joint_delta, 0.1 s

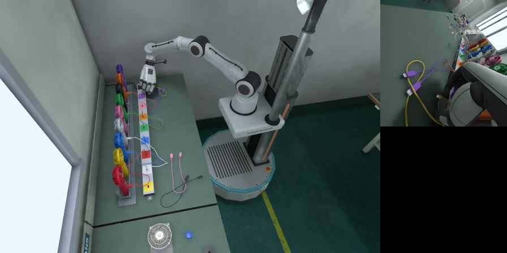R joints 47 62 55 -108 -99 57, 627 -389 22, 36 1 -93, 6 100 3, 0, tips 25 52 155, 26 80 157, 9 62 98, -14 58 87, -30 57 79. Torso joints 479. Base. Camera 633 906 1137, -15 -62 -77, -97 25 -1

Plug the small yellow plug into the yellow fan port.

R500504500498505495500t500502499i500499499m500500500r500500500l501500500 B500500500
